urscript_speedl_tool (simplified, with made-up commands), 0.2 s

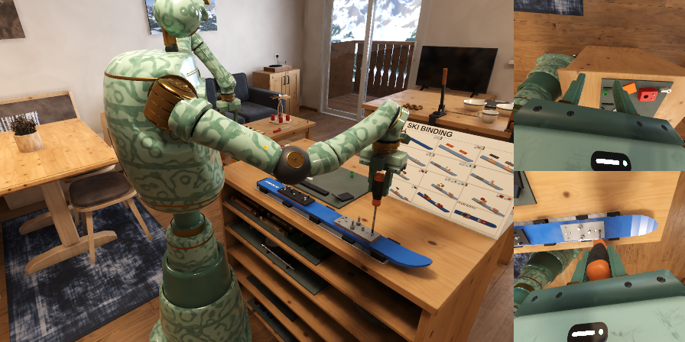R 325 448 767, 0 100 1, 72 0 -69, 30. L -153 469 1503, 0 100 0, 88 0 47, 50. Base. Camera 653, -2 44 90, 100 4 0

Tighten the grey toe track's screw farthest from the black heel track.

right: speedl(in_tool([-0.004, 0.001, 0.022, 0.00, 0.00, 0.00]), a=5)
right: rq_move(207)
left: speedl(in_tool([0.000, 0.000, 0.000, 0.00, 0.00, 0.00]), a=5)
left: rq_move(138)
set_base([0.000, 0.000, 0.00])
